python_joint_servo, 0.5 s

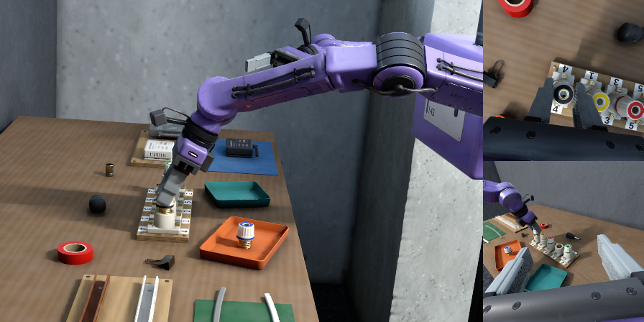R joints 119 108 61 144 63 19 4, 473 -235 1064, 82 54 -16, 56 -82 13, 94. L joints 109 7 41 55 106 53 21, 727 115 887, 43 -3 -90, -7 -100 0, 30. Torso joints 692. Camera 864 1572 1412, -18 -94 -29, -98 17 7
right.servo_j([2.079, 1.877, 1.069, 2.510, 1.105, 0.329, 0.074])
right.gripper.move(0.094)
left.servo_j([1.906, 0.121, 0.710, 0.963, 1.856, 0.921, 0.361])
left.gripper.move(0.030)
torso.move(0.692)

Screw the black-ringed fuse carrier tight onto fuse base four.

right.servo_j([2.079, 1.879, 1.070, 2.512, 1.105, 0.331, 0.073])
left.servo_j([1.667, 0.184, 1.059, 0.578, 2.024, 1.263, -1.193])
left.gripper.move(0.000)
